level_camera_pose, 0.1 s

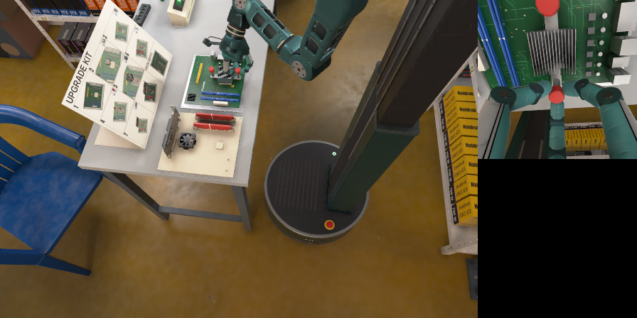R -83 904 760, 1 100 0, 68 -1 74, 17, tips 0 -17 152, 14 8 152, -15 9 152. Base. Camera 968, -8 91 41, 100 9 0
R479726440501600500568499574017t500500500i500500500m500500500 B500500500

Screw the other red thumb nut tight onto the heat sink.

R480726440501600500593499537001t500508495i490494494m512492493
